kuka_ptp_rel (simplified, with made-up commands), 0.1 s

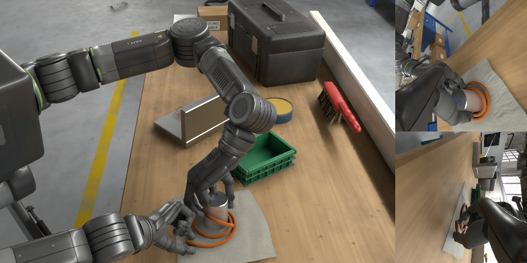R joints 98 6 -100 82 -59 26 87, 497 216 835, 49 51 -71, -68 73 6, 9, tips 15 30 125, 16 63 125, 6 44 74, -10 41 66, -22 40 59. L joints 119 61 -113 90 134 -78 -108, 486 291 869, 25 -7 -97, 56 83 8, 49, tips 14 -6 124, 24 -71 127, 7 -70 128, -11 -43 56, -22 -42 51. Torso joints 176. Camera 886 -175 1503, -56 59 -58, 73 68 0

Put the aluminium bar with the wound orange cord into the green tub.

R: PTP_REL {A1 -0.11, A2 -0.11, A3 0.07, A4 -0.23, A5 0.04, A6 0.10, A7 -0.14}
R: GRIP(7.7)
R: SET_thumb({thumb_x 0.6, thumb_y 1.0, thumb_z 0.0})
L: PTP_REL {A1 -0.02, A2 -0.02, A3 0.00, A4 -0.07, A5 0.02, A6 -0.02, A7 -0.05}
L: GRIP(35.1)
